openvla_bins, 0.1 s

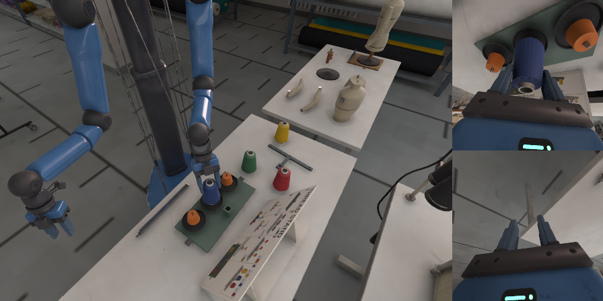R -547 274 776, 5 81 58, 98 -14 11, 40. L -62 139 894, 15 88 45, 93 -27 24, 58. Base. Camera 884, -1 -68 -74

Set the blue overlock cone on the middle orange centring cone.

128 128 128 128 128 128 110 128 131 131 128 128 128 118 128 128 128
